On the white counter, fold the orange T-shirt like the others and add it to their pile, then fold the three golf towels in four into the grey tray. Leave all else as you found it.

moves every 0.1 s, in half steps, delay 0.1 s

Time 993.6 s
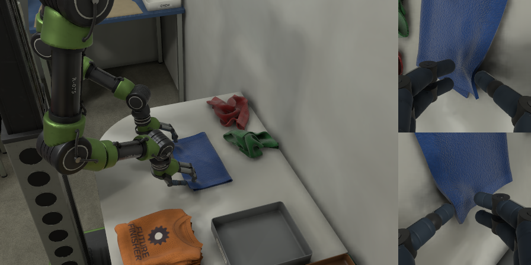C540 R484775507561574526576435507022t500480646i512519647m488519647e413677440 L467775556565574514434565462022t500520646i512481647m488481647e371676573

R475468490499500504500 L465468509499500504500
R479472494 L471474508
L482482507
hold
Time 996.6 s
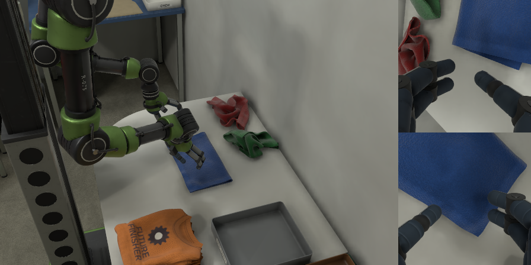C540 R488766521535593513584475453051t500465646i512533647m488533647e422680452 L473761574563577512432562460022t500520646i512481647m488481647e371676561

R515504537500538520500t500497500i500504500m500504500 L526482535
R515506537500538520500t500495500i500506500m500506500 L526482535
R515508537500540520500i500503500m500504500 L526482535500498500500
R513510535498540519500t500495500i500505500m500505500 L527482534
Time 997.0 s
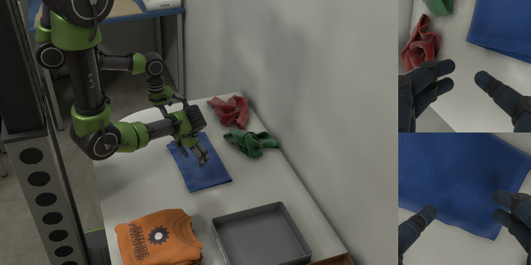C540 R491767527525596508575486435062t500460646i512539647m488539647e428681457 L478758580563577512433562459022t500520646i512481647m488481647e375678560

R512512537498540519500 L527482534498498499500
R512516537498538519500t500495500i500505500m500505500 L527482534
R512518537498538519500t500496500i500504500 L526482535
R510520536498536519500t500495500i500505500m500505500 L524482534
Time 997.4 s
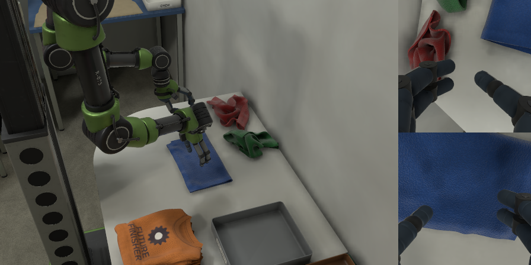C540 R493769532516599502559492420072t500455646i512544647m488544647e435681463 L483755585563576511433562458022t500520646i512481647m488481647e380679560

R512518534499534517500t500496500i500504500m500504500 L524484531
R510516530499530514500t500496500i500504500m500504500 L520486526
R506514525500526513500 L517488521
R504512518500520510500 L512490517
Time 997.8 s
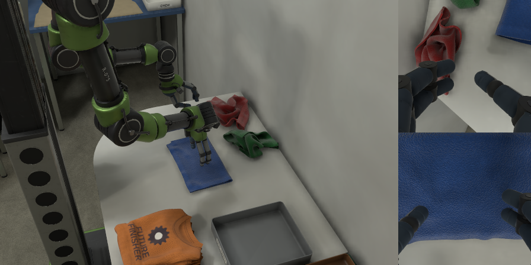C540 R495773539505600499541497409083t500450646i512549647m488549647e442680469 L488752591563576511433562458022t500520646i512481647m488481647e385680560

R503508512500514507500 L509492512500498500500
hold
hold
hold
